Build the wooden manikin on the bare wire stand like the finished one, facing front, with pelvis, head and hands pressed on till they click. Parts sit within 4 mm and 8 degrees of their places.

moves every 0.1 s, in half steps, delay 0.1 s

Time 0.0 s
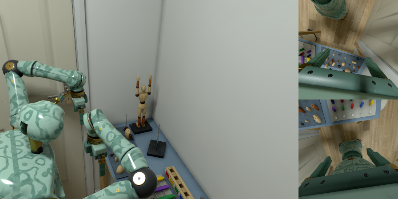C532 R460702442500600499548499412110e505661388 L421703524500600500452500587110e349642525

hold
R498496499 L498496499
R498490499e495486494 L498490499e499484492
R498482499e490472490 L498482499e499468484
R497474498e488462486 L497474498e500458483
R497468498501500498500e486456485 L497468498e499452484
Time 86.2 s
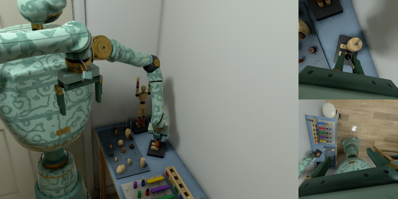C532 R454618419500600500427500432110e392567382 L527750553506592539599500483023e508635563

L486474454500498500516
L471484430
L457494413500494500500
L444512409500488500500
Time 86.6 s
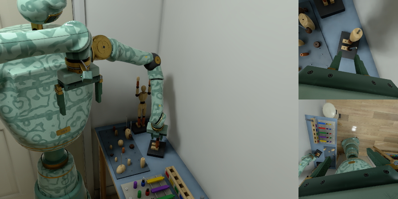C532 R454618419499600500427500432110e392567382 L522746542506592539599500484039e509637560

L439526413500482500500
L438534419500474500500
L445534426500472500500
L457528443499476502500
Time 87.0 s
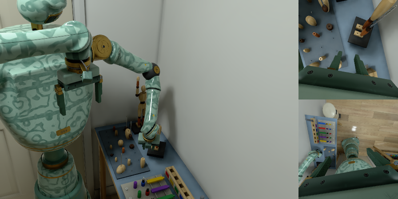C532 R454618419500600500427500432110e392567382 L510752524500592539600500500039e508649549

L471518465499484502500
L484508484
L495502497
hold
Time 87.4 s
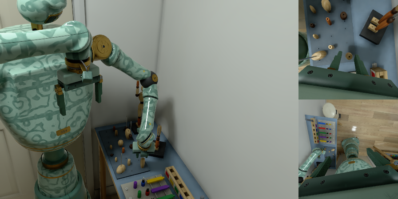C532 R454618419500600500427500432110e392567382 L505755517496592539600500510039e507653546

hold
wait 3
L504510501
L510520500
L508534499
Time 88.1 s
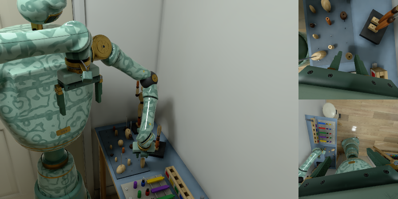C532 R454618419500600500427500432110e392567382 L505757517496592539600500509039e506654545

L506540499
L500536500
L500524500
L499512502
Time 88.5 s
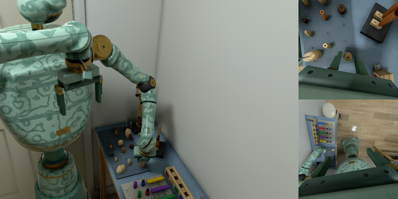C532 R454618419500600500427500432110e392567382 L506764517496592539600501509039e503658541

hold
hold
L500498500500498500462
hold
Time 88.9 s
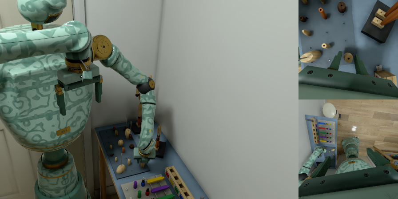C532 R454618419500600500427500432110e392567382 L506765517496592539600500509036e503658541

L500500500
hold
L498500499
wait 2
L500486500
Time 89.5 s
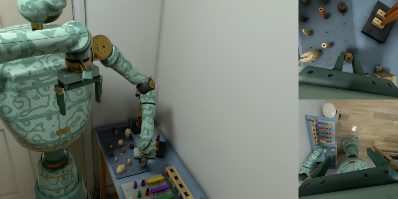C532 R454618419500600500427500432110e392567382 L506765517496592539599500510024e503659541

L500470503498502499500
L510446514
L521428529500504500500
L534418546502508501500
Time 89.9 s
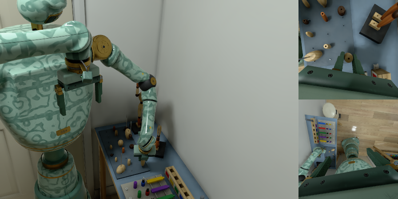C532 R454618419500600500427500432110e392567382 L508757519497592538600499509024e507651548

L541420556502510501500
L546422560502512501500
L548422561500514500500
L546422560500514500500
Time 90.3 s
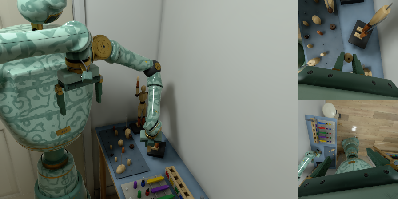C532 R454618419500600500427500432110e392567381 L517740530500592539600500501024e510635560

L544422558500516500500
L543424557503518500500
L539428552503516500500
L528446540500512500500
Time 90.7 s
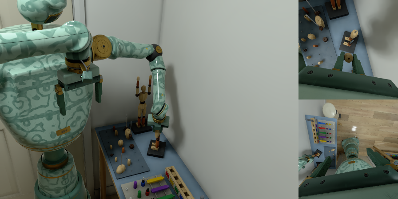C532 R454618419500600500427500432110e392567381 L526724542505592539599500489024e509619569

L519466526500508500500
L508484513
hold
hold
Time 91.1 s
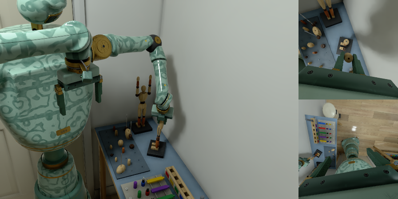C532 R454618419500600500427500432110e392567381 L530717547506592539599500484024e508613571

hold
L500500500
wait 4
L492500514
L486502530
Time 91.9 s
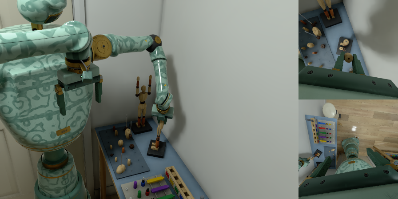C532 R454618419500600500427500432110e392567382 L529718548506592539599500484024e508613571

L487504532
L489506522
L495508511
L498512503
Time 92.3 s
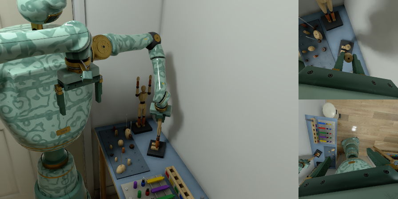C532 R454618420500600500427500432110e392567382 L527719553506592539599500484024e507611573

L500514500
L500514500
L500510500
hold
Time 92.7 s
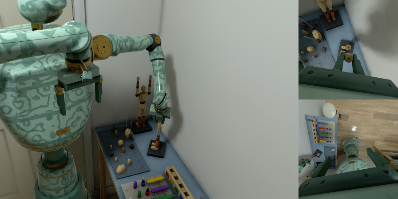C532 R454618419500600500427500432110e392567382 L527722553506592539599500484024e508613572

hold
hold
L500508500
L500522500
L500542500
